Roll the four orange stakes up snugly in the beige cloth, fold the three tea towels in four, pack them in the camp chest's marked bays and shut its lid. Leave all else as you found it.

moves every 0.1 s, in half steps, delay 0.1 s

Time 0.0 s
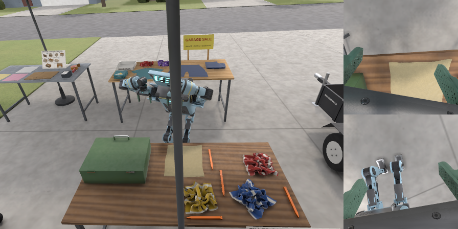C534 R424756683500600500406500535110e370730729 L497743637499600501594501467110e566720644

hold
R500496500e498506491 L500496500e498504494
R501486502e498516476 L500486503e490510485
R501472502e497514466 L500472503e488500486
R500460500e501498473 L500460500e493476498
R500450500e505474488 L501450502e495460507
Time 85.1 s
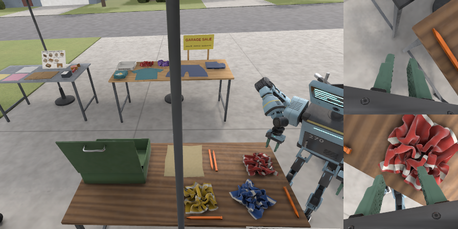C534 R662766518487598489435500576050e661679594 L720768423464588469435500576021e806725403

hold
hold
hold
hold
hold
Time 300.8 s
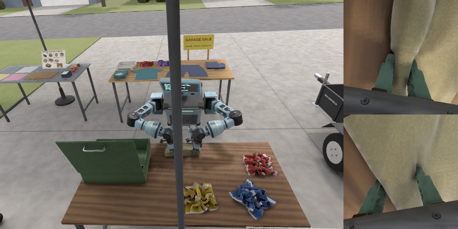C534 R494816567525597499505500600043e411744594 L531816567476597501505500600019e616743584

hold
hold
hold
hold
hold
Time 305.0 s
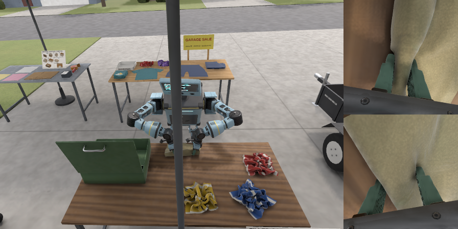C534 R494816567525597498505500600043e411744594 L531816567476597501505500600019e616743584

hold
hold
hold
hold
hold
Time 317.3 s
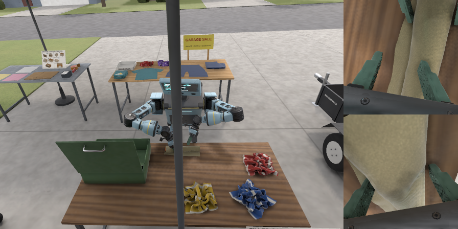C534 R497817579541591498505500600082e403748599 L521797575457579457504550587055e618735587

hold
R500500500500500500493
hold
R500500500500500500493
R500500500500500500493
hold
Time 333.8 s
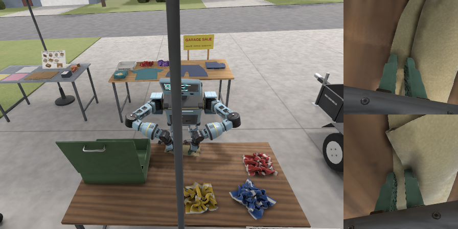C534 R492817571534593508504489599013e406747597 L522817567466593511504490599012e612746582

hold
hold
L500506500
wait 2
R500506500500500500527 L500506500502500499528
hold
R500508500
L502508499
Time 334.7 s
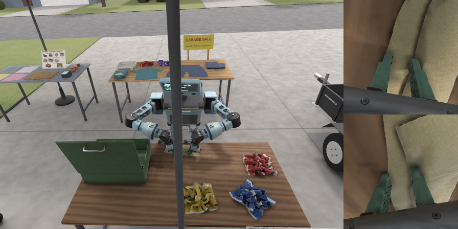C534 R492817571535593508504490599038e406747597 L522816568466593511504489599039e612746582

R499508498
L502508499
hold
hold
hold
hold
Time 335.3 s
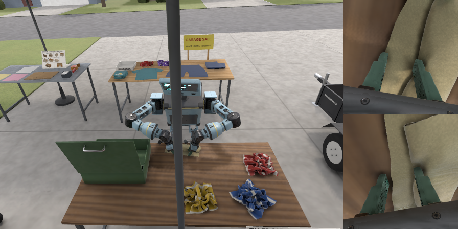C534 R492817571535594508504490599040e406747597 L522816568466593511505489599039e612746582

R499500498 L500500497
R499494498 L500494497
R502492499
hold
hold
hold
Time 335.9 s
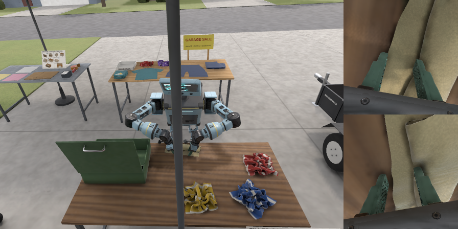C534 R492816571535593508504490599040e406747597 L522815568467594512504489599040e612746582

R500496500507500499469 L499496498506500500469
R502492499513500500500 L497490497511502501500
R504492499518500500500 L496492493517502501500
R506496498518500500500 L496498493518500500500
R504504499513500500500 L497506497513500500500
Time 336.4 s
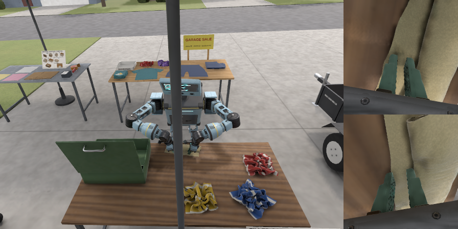C534 R493815570535592518504479598008e408748595 L521814566466592521505480598009e610748581

R501510502 L498510501504500499500
hold
R500502503
L500502500
hold
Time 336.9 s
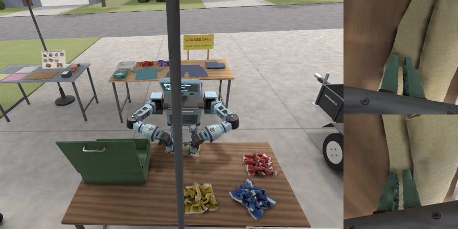C534 R493816571535591521504476597008e408749595 L521815567467591524505476597009e609749581

hold
hold
R500502500 L501500502
R500504503 L501502504
R500506506 L501506504
R501506504 L500508503
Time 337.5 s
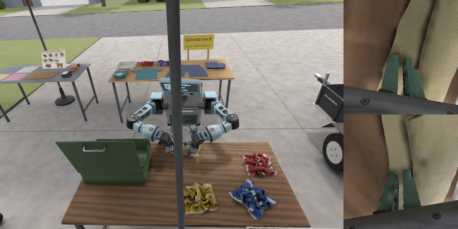C534 R493816571535591521504476597008e408749595 L521816567467591524505476597009e609749581

R501506502 L498506501
R500500500 L500500500
hold
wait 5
R500504500 L500504503
R500506500 L498508501
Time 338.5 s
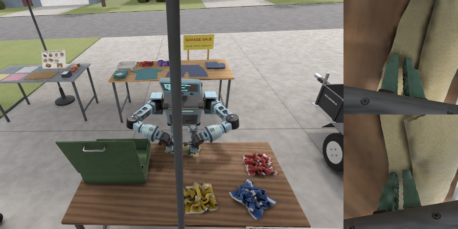C534 R493817571535591521504476597008e408750595 L521816567467591524505476597009e609749581

R500508500 L500510500
R500510500
hold
R500508500
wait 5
R500508503500500500534 L501508504500500500540
R501506510494500500500 L502508514494500500540
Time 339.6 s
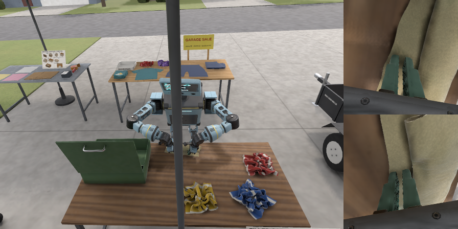C534 R493817572535591521504476597010e408750595 L521816567466591523505477597011e609749581

R500506518490500501500 L501506523489500499540
R499510517487502500500 L502510524487500500529
R499510514489502502500 L501510520490500501500
R499510511494500502500 L502510511494500500500
R500508506
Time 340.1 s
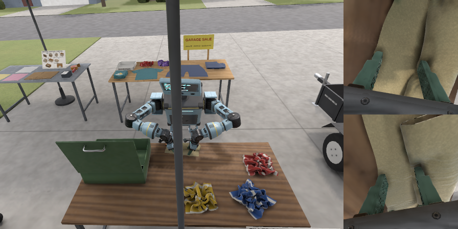C534 R494817575535593511505486599042e405748597 L521816572466593514505487599054e612747582

hold
hold
hold
hold
R498508504503500500514
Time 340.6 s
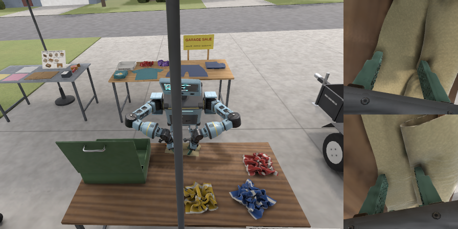C534 R494817575535593510505487599042e405748597 L521816573466593513505488599055e612746582

R499508508500500500500
R499508514496500501500
R499510511
hold
hold
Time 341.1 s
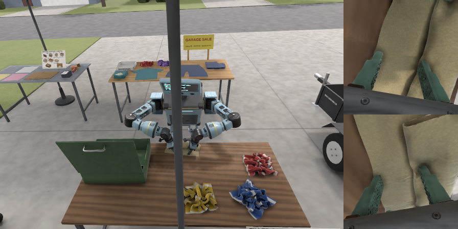C534 R494817577535593507505490599056e404747598 L521816573466593513505488599055e612746582

hold
hold
hold
hold
R498502501 L501500502
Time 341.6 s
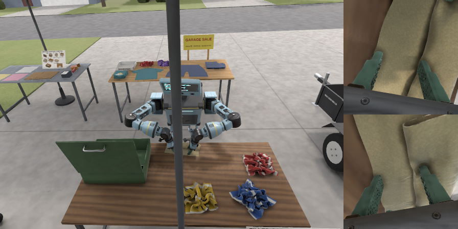C534 R494817577535593507505490599056e404747598 L521816573466593513505488599055e612746582

R498494501 L502494499
R499484498 L502484496
R496476495500500503500 L505476496500500497500
R486482496496500511500 L517480496495500488500
R477492498494498521500 L527490495492500478500
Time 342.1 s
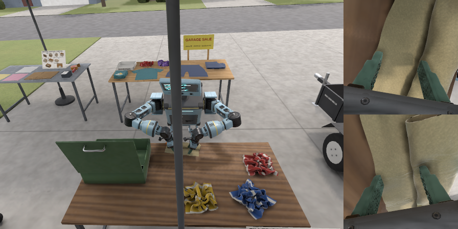C534 R493813577533594508505490599056e404746598 L522812572468594514505487599055e613745583

R473496499494498526500 L534498494491500474500
R472498498495500528500 L536500496491502474500
R470498496495500528500 L537498497488502474500
R470498496494498526500 L536498496489500475500
R477498498494498521500 L529498497492500478500e483476499
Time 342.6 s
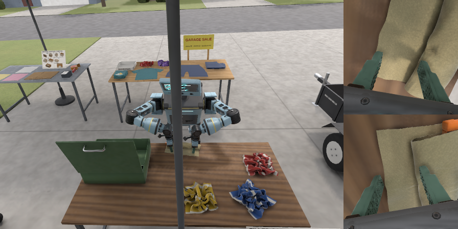C534 R484812576507600503506497600056e410737596 L533811571493600504503497600055e609736583

R484500500497498515500 L521500497494502484500e487476500
R492500499499500508500 Le493486501
L503500500500500497500
L500500500
hold
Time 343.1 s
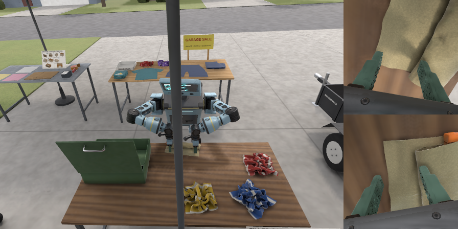C534 R482812576500600501505499600056e412736595 L535811571501600501504499600055e607733583

hold
hold
hold
R500502500500500500476 L500502500500500500483
R503510500e506494498 L503510497
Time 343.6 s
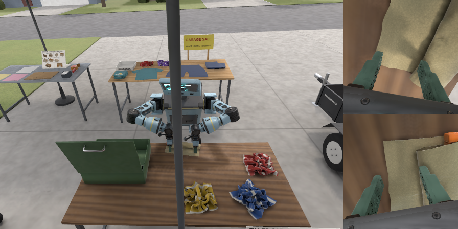C534 R482812576500600501505499600056e412736595 L535811571501600501504499600055e607733583

R507518502497498500500e509498495 L505518493498500501500
R508520501e508508493 L508522491
R508522501 L506520492498502501500
R506514500 L503512495
hold
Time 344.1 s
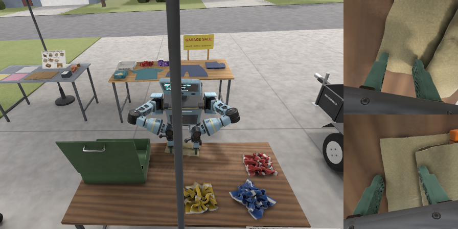C534 R484817576500600500504500600039e414737593 L537816569500600500505500600038e608736582

hold
hold
hold
hold
hold
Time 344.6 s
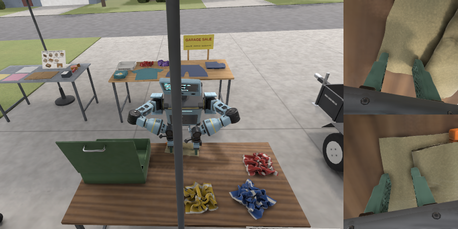C534 R484817576500600500504500600032e414737593 L537816569500600500505500600038e608736582

hold
R500504500 L500504500
R500508500 L500508500
R500510500 L500510500
R500510500 L500510500
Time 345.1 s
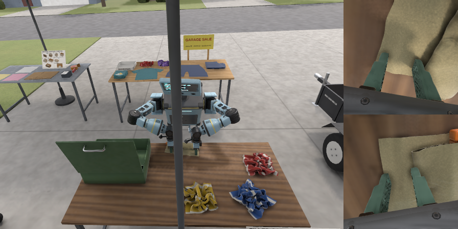C534 R484818576500600500504500600032e414738593 L537817569500600500505500600038e608736582

R500510500 L500510500
R500500500 L500498500
hold
hold
hold
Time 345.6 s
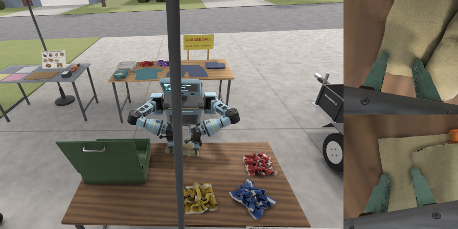C534 R484818576500600500504500600032e414738593 L537818569500600500505500600038e608736582

hold
hold
L500502500
R500504500 L500504500
R500506500 L500506500
L500508500
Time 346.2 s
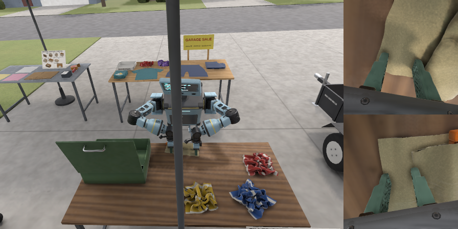C534 R484818576500600500504500600032e414738593 L537818569500600500505500600038e608737582

hold
hold
R500508500
hold
hold
R500506500 L500506500
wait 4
R500506500502500499500
R500508500 L500508500
hold
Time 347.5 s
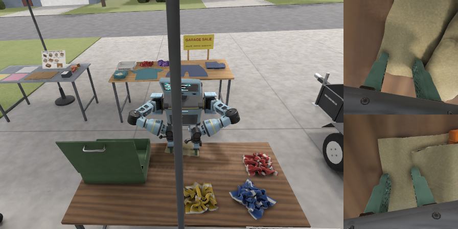C534 R484818576500600501504499600032e414739593 L537818569500600500505500600038e608737582

R500506500
L500506500
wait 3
R500508500
R500508500501500502500 L500508500503500500500
R500506500503500500500
hold
L500506500
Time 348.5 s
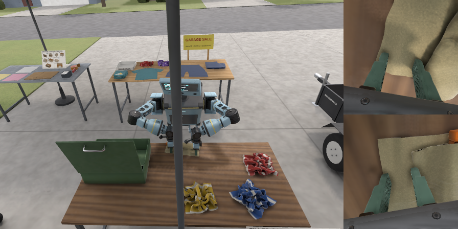C534 R484818576500600502504498600032e414739593 L537818569500600501505499600038e608737582

R500508500
hold
L500508500
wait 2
R500506500500500500497 L500508500502500499497
hold
R500508500 L501506502502500499497
R500508500501500502497
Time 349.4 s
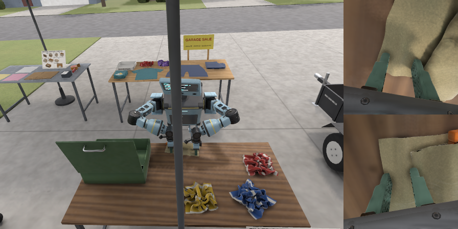C534 R484818576500600502504498600029e414739593 L537818569500600500505500600032e607737582

L500508500503500500497
R500506500500500500497
L501508502500500500497
R499508498500500500497
L501506502503500500497
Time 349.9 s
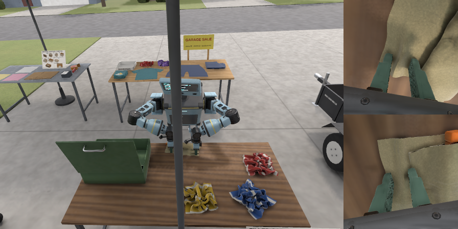C534 R484818577500600502504498600021e414739593 L537818569500600500505500600026e608737582

R499506498500502500497
L502508499502500499497
R499508498500500500497
L501508502502500499497
R499506498500500500497
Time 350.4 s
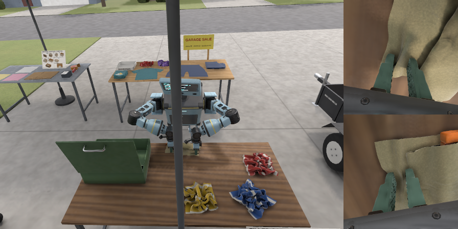C534 R484818577500600502504498600017e414739593 L537818569500600500505500600018e608737582

L501508502502500499497
R499508498500500500497
L501508502502500499497
R499506498500500500497
L501508502503500500497
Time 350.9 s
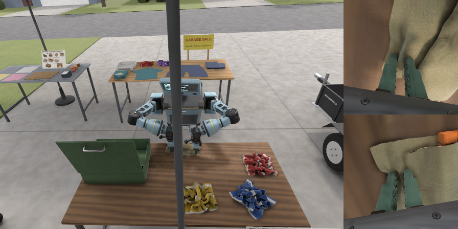C534 R484818577500600503504497600012e414739593 L537818569500600500504500600013e607737582

R499508498498500501497
L501508502502500499497
hold
hold
R499506498
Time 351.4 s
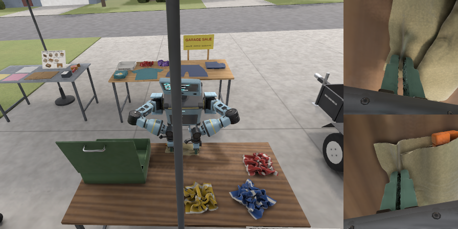C534 R484818577500600502504498600003e414739593 L537818569500600501504499600009e607737582

hold
hold
hold
R499508498
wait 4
R499504498500500500497 L502504499500500500497
R499502498 L502502499500500500504
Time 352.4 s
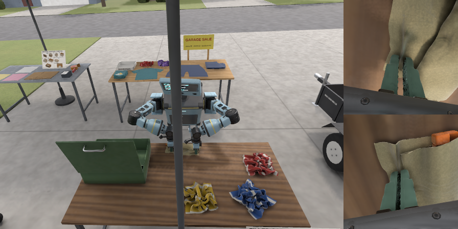C534 R484818577500600502504498600003e414739593 L537818569500600501504499600009e607737582

hold
R497502497500500500504 L500502500502500499504
R493498495 L496498498
R488496492 L490496495
R481498487 L482498492500500500504
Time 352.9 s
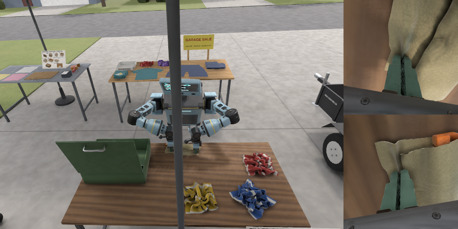C534 R483817576500600502504498600003e413739594 L536817568500600501504499600003e607737581

R474500482 L475500490
R466500476 L467500486
R461500473 L460500481
R457500471 L456500480
R457502471 L457500481
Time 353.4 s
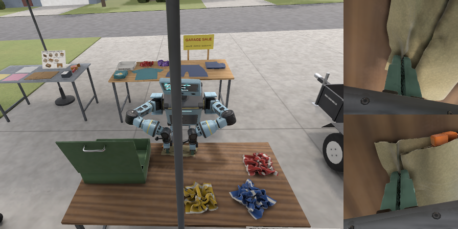C534 R474817570500600502504498600002e407740597 L527817564500600501504499600003e598738579

R458500470 L459500483
R465500475 L464502483
R472500479 L471502488
R480500486 L481500493
L490500495
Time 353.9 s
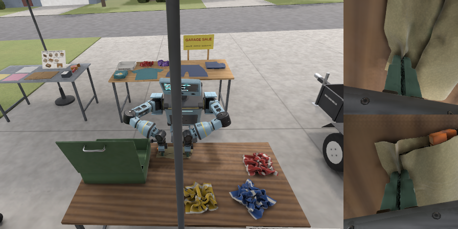C534 R465817564500600502504498600002e402741600 L518817561500600501504499600003e589740577

R499500498
hold
hold
R500494500 L500492500
R500486500e500486503 L500486500
R500480503496500501500 L501480504496500501500e504478505
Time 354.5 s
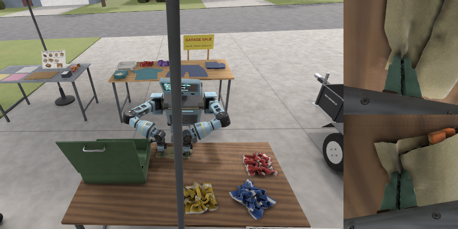C534 R465816563500600502504498600002e402740601 L518816560500600501504499600003e589739577

R499476508493500501500 L501476510493500501500
R500474516492500499500 L500474516490500501500
R500478521492500499500 L501478520490500501500
R501482526490500501500 L501482526492500499500
R502488530490500501500 L502488530492500499500
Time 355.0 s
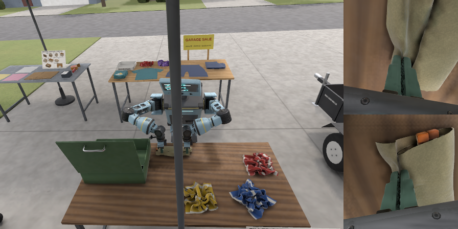C534 R465810567500600495504505600002e400737603 L518810564499600493504507600003e590734578

R500494531492500499500 L500492531492500499500
R500498531493500501500 L502498530493500501500
R501502526493500501500 L500502524493502501500
R500504518 L500504518
R501502510497500500500 L499504511497500500500
